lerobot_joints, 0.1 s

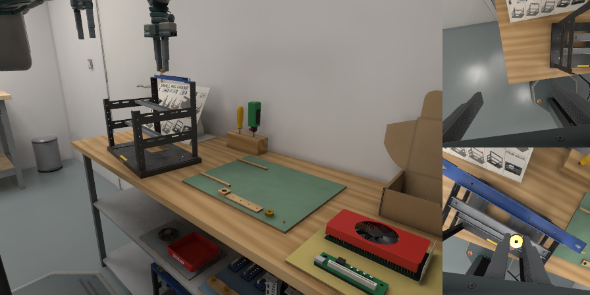R joints 104 22 -102 101 -79 82 -118, 581 -56 1168, -1 -1 -100, 25 -97 1, 22. L joints 108 68 -82 116 -72 109 -128, 473 400 1306, 0 0 -100, 0 -100 0, 128. Torso joints 868. Base. Camera -76 -1057 1219, 67 68 -31, 71 -70 0
{"right_j1.pos": 103.8, "right_j2.pos": 22.4, "right_j3.pos": -101.9, "right_j4.pos": 101.2, "right_j5.pos": -78.6, "right_j6.pos": 81.7, "right_j7.pos": -118.0, "right_grip.pos": 17, "left_j1.pos": 108.4, "left_j2.pos": 68.3, "left_j3.pos": -81.8, "left_j4.pos": 116.4, "left_j5.pos": -72.1, "left_j6.pos": 109.2, "left_j7.pos": -128.4, "left_grip.pos": 100, "t1.pos": 867.8, "forward.pos": 0.0, "left.pos": 0.0, "turn_left.pos": 0.0}

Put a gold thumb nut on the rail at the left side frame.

{"right_j1.pos": 103.5, "right_j2.pos": 13.0, "right_j3.pos": -99.4, "right_j4.pos": 89.8, "right_j5.pos": -77.0, "right_j6.pos": 83.9, "right_j7.pos": -132.3, "right_grip.pos": 0, "left_j1.pos": 108.4, "left_j2.pos": 68.3, "left_j3.pos": -81.8, "left_j4.pos": 116.4, "left_j5.pos": -72.0, "left_j6.pos": 109.2, "left_j7.pos": -128.4, "left_grip.pos": 100, "t1.pos": 867.9, "forward.pos": 0.0, "left.pos": 0.0, "turn_left.pos": 0.0}
